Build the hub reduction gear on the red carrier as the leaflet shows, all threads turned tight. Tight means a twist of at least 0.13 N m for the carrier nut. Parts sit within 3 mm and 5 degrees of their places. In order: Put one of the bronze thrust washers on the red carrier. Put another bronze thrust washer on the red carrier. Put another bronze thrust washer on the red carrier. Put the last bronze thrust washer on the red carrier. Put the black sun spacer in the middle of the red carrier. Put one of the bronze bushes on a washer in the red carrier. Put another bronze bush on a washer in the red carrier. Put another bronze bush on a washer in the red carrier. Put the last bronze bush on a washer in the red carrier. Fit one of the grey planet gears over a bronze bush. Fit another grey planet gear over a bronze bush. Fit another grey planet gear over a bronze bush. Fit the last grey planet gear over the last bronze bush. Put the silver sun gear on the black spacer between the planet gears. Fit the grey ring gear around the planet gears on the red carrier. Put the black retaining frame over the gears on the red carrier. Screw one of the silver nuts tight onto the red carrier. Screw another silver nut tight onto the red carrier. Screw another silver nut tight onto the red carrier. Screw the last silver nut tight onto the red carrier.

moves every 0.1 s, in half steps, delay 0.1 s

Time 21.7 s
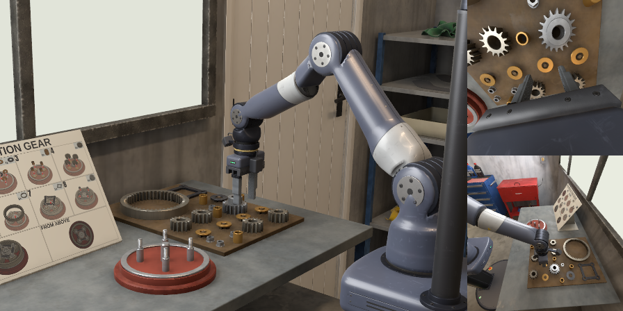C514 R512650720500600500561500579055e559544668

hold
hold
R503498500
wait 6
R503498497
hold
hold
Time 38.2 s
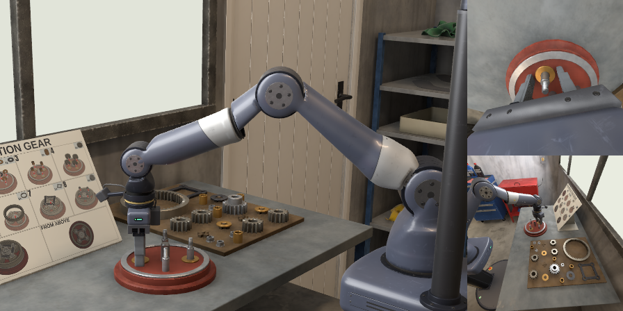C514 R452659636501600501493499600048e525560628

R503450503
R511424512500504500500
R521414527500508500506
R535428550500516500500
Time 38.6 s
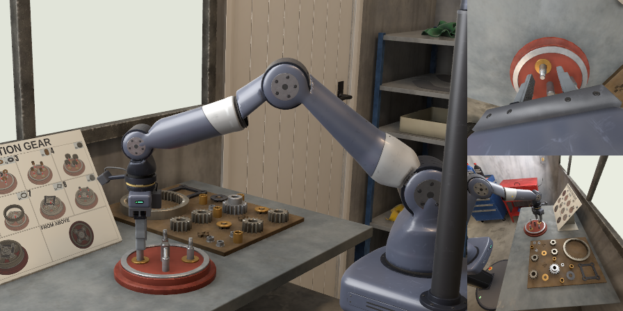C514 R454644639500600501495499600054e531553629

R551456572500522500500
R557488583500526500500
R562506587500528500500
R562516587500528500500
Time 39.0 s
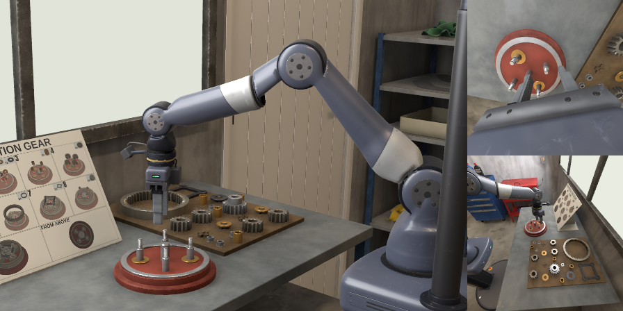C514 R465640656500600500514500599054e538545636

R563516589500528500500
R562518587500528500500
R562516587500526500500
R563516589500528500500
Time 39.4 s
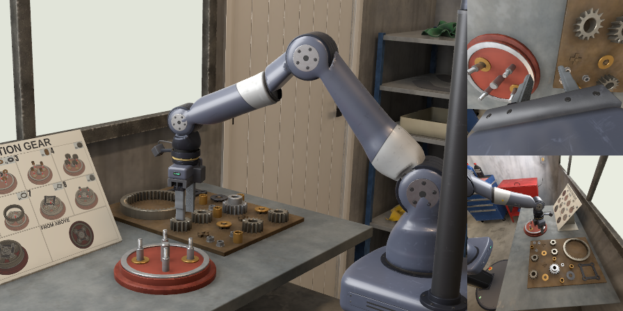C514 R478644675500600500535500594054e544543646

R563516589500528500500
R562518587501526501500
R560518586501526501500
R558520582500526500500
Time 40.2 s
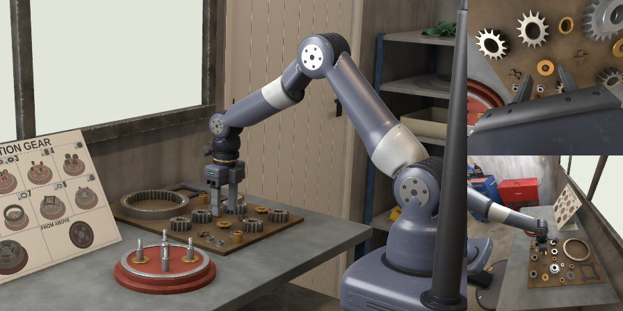C514 R499655705500600500563500578054e551546662

R501504499
hold
hold
hold
R501512499
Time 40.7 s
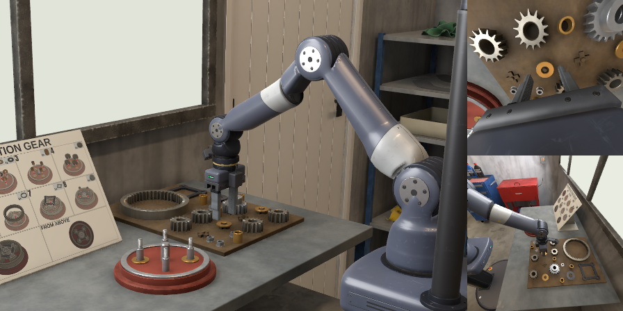C514 R499655704500600500563500578054e550546662

R501526499
R503528500
R503518500
hold
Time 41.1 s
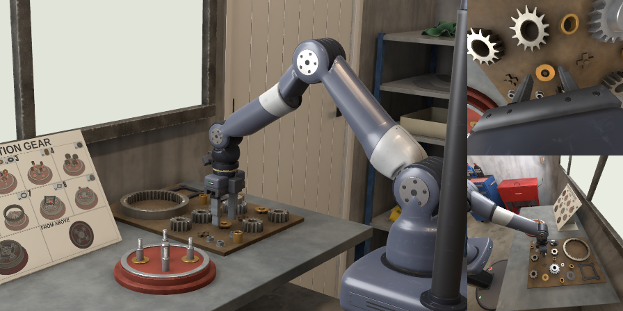C514 R499660704500600500563500578054e549548664

hold
R501498499501500501460
R501498499500500500460
R503498500500500500460
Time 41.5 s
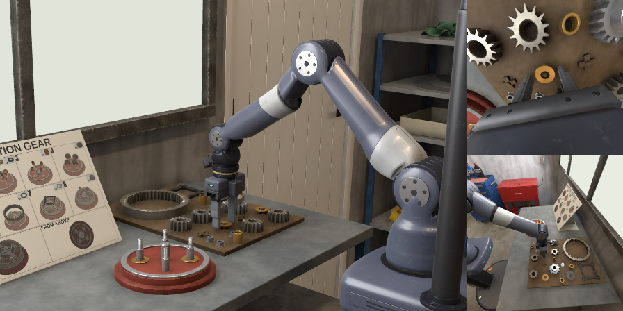C514 R499661704500600500563500578043e549548663

R501500501499500501460
hold
hold
hold
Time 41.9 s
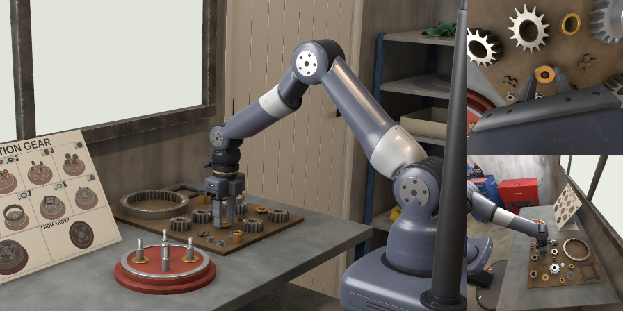C514 R499661704500600500563500578039e549549664

R501480499
R498462493500502500500
R484454473500512500500
R469456448500522500500
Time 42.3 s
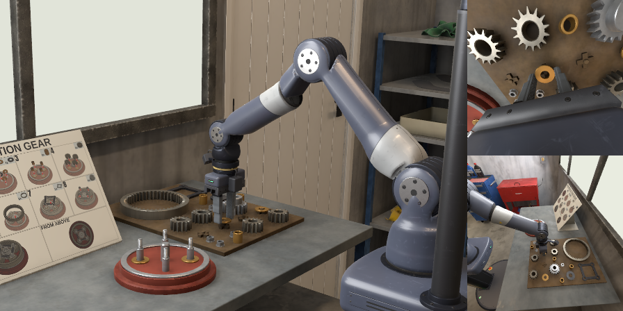C514 R498656703500600500564500577039e550545661

R455462427500530500500
R449470416500534500500
R446472414500534500500
R445472411500534500500
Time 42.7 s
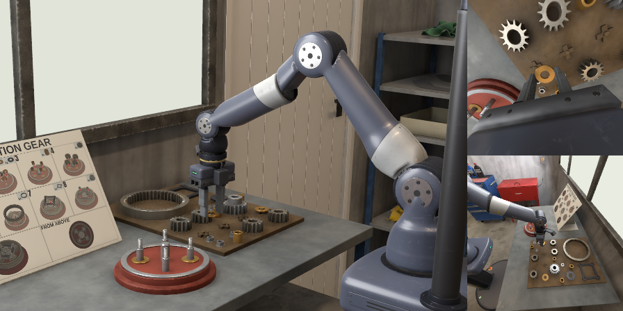C514 R487648687500600500580500560039e547542651

R448474414500536500500
R447474412500536500500
R448474414499536501500
R448474414499536501500
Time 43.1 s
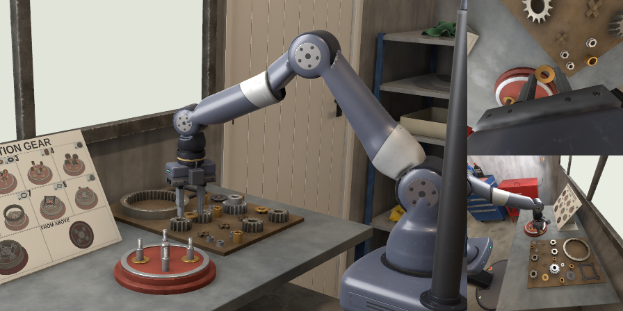C514 R475643668501600501593499537039e543542641

R452480419500532500500
R461490433500528500500
R478506462499518501500
R492520485
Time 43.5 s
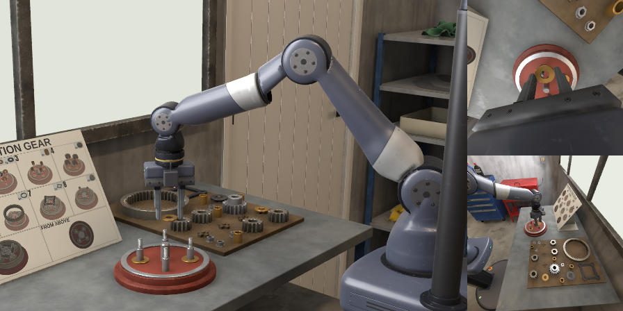C514 R465640652501600501599499514039e538545634

R501518499
R503506500
hold
hold
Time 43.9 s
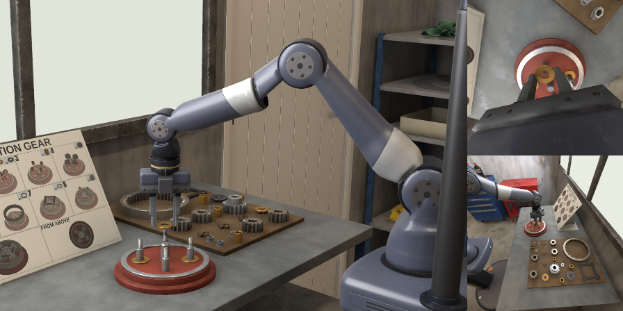C514 R464643651500600500599500513039e537546634

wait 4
R503496503
hold
hold
hold
R503512500
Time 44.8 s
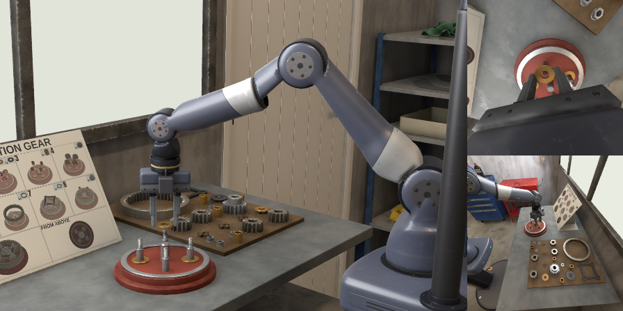C514 R465643651500600500599500513039e537546635

R503524500
R503532500
R503532500
R503532500
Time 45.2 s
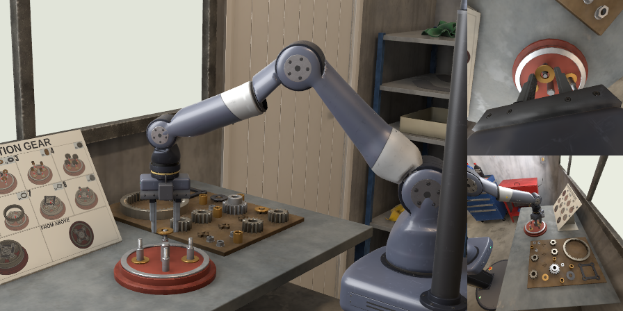C514 R465649651500600500599499513039e535548635

R503532500
R503532500
R503530503
R503520503
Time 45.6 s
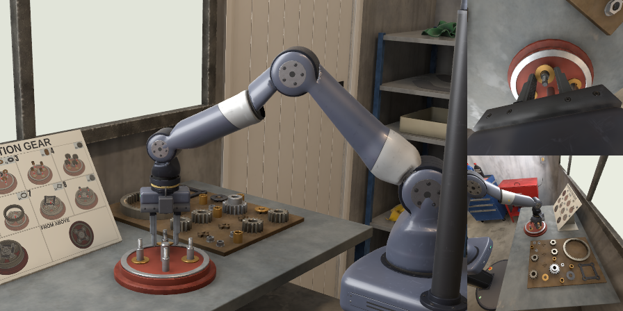C514 R465656651500600500599500513039e533551635

R503512503
hold
hold
hold
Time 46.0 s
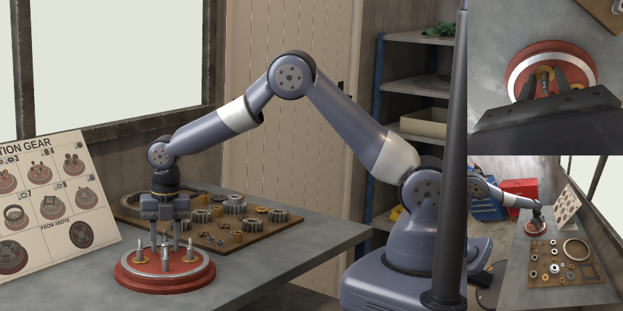C514 R465658651500600500599500513039e532552636

R504500501500502500510
hold
hold
hold
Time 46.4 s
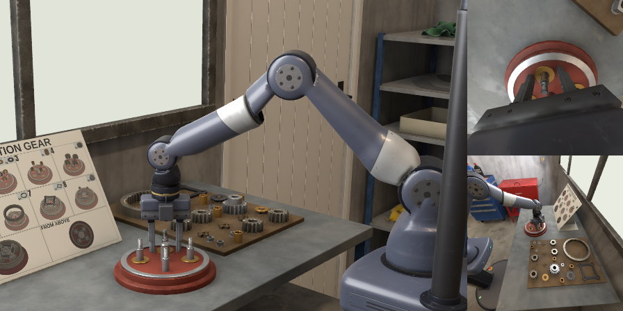C514 R465659651500600500599500512049e532552636

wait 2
R501476501
R501452501
R506426505500498500500
R514414515500496500505
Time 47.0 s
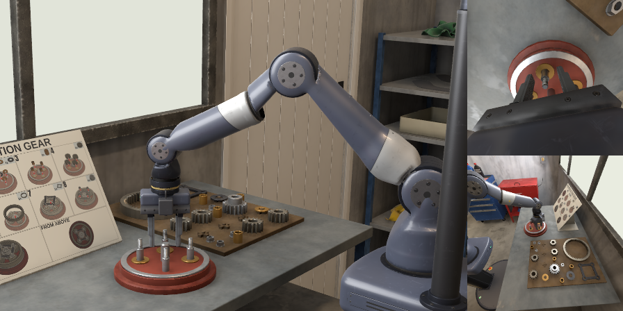C514 R465652651500600500599500513049e535548635

R534436543500494500500
R552470571500490500500
R561494584500486500500
R561504584500486500500
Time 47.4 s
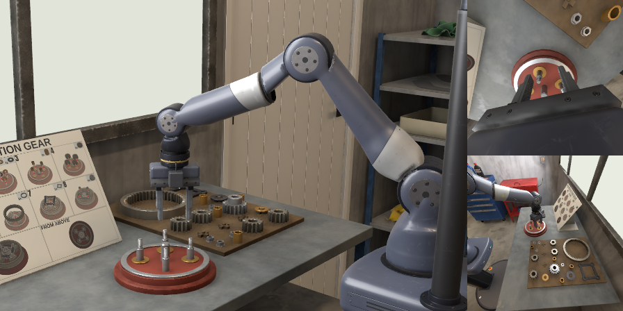C514 R473641663500600500598500519054e543541640

R563508586500486500500
R564508587500486500500
R564508587501486499500
R563508586501486499500
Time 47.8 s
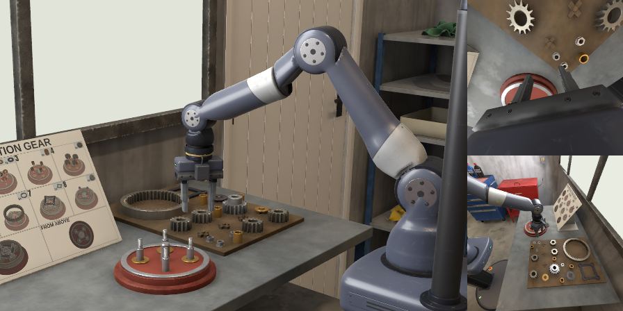C514 R486643682500600500596500529054e550539649

R561506584500486500500
R563506586500488500500
R561508584501488499500
R563508586501486499500
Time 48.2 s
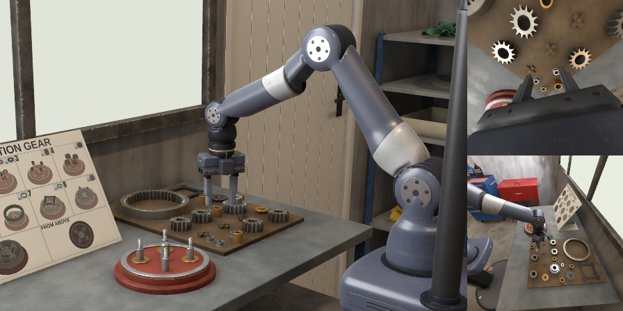C514 R499645700500600500592500539054e555540659

R563508586500486500500
R563508586500486500500
R561506584501486501500
R561508582501488501500
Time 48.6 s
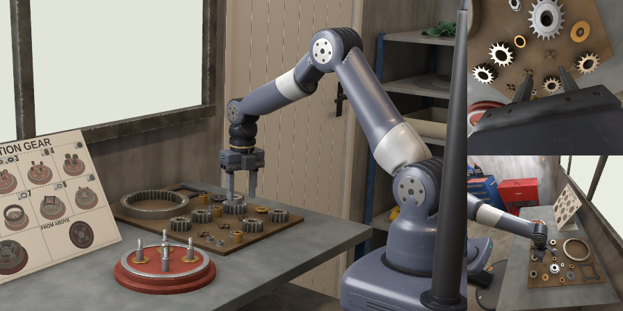C514 R513647720500600500587500549054e561543669

R560510577501488499500
R553514569501488499500
R531524541
R511530512
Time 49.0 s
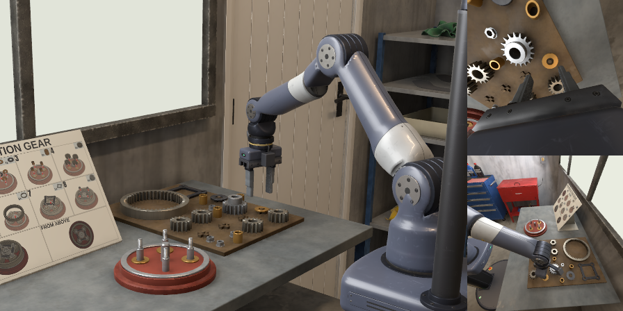C514 R524650736500600500583500556054e564548677

R500518500
hold
hold
hold
hold
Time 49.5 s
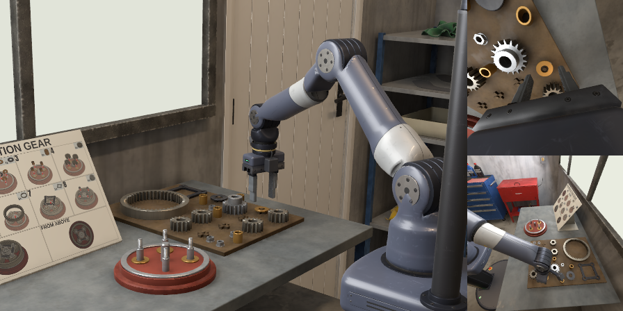C514 R525653736501600500583499556054e564549678

hold
R501500496
hold
R500498497
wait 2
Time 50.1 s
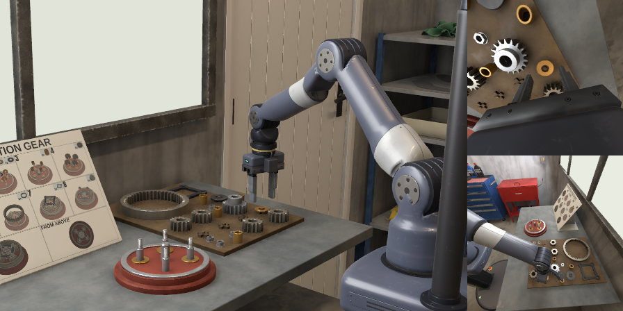C514 R524654736501600500583499556054e564549677

R500510500
R500522500
R500528500
R503526500
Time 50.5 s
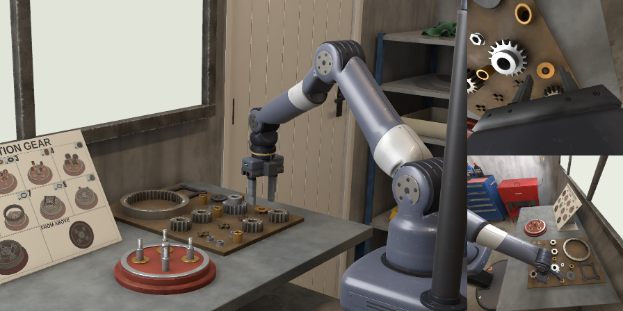C514 R524658736501600500583499556054e563551679

R503520500
R501512499
R501504499
hold
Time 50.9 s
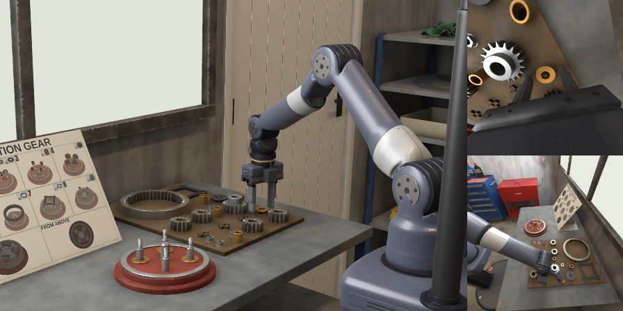C514 R524661736501600500583499556054e562552680

R501498499499500501460
R501498499499500501460
R501498499500500500460
R501498499500500500460
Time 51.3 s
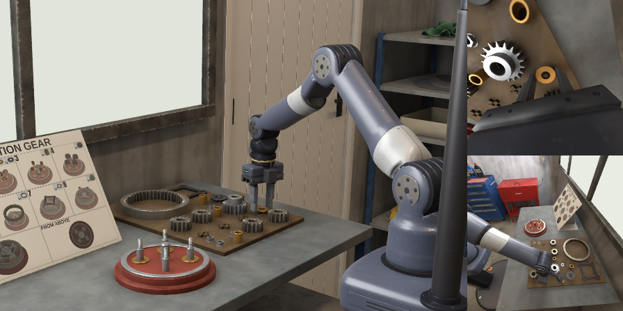C514 R524661736500600500583500556038e562553680

hold
hold
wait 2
R503480497
R498462490
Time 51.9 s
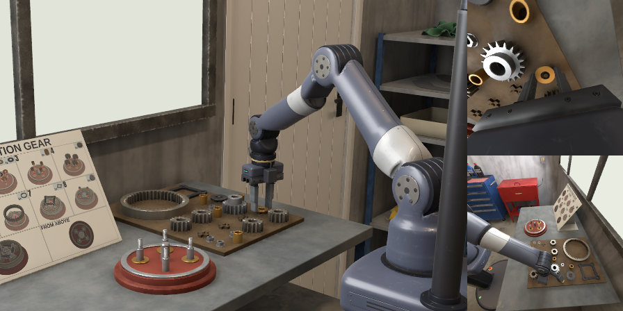C514 R524660736500600499583500556038e562552680

R484456464500504500500
R469464435500508500500
R457472416500510500500
R452480406500510500500
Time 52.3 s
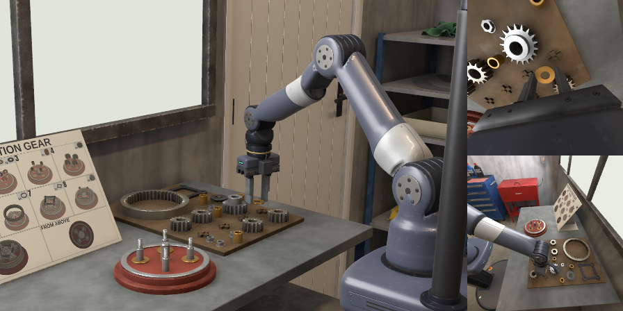C514 R518652724500600500585500552038e561544671

R454484405500510500500
R454484405500510500500
R454486405500512500500
R452486404499512501500
